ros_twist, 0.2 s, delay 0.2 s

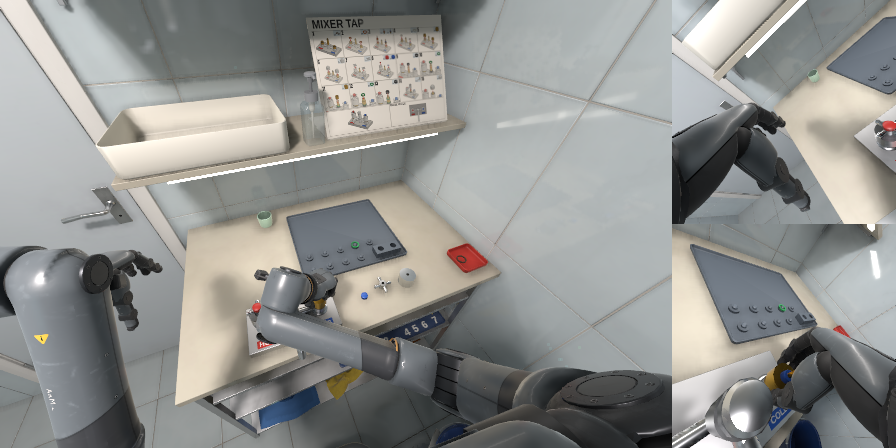R 484 -69 82, 1 1 -100, 60 -80 0, 35, tips 16 20 123, 26 71 125, 6 71 124, -13 42 57. L 468 266 272, 0 0 -100, -100 0 0, 96, tips 17 13 122, 29 -106 123, 6 -107 125, -18 -107 121. Base. Camera 130 -22 682, 71 -19 -68, -26 -96 0

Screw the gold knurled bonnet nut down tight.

right_twist: {linear: {x: 0.000, y: 0.000, z: 0.000}, angular: {x: 0.01, y: 0.00, z: 0.05}}
right_gripper: {position: 0.034}
right_thumb: {thumb_x: -0.013, thumb_y: -0.103, thumb_z: 0.023}
right_index: {index_x: 0.005, index_y: 0.054, index_z: 0.012}
right_middle: {middle_x: 0.000, middle_y: 0.048, middle_z: 0.014}
right_ring: {ring_x: 0.000, ring_y: 0.000, ring_z: 0.000}
left_twist: {linear: {x: 0.000, y: 0.000, z: 0.000}, angular: {x: 0.00, y: 0.00, z: 0.00}}
left_gripper: {position: 0.096}
left_thumb: {thumb_x: 0.000, thumb_y: 0.000, thumb_z: 0.000}
left_index: {index_x: 0.000, index_y: 0.000, index_z: 0.000}
left_middle: {middle_x: 0.000, middle_y: 0.000, middle_z: 0.000}
left_ring: {ring_x: 0.000, ring_y: 0.000, ring_z: 0.000}
cmd_vel: {linear: {x: 0.000, y: 0.000}, angular: {z: 0.00}}
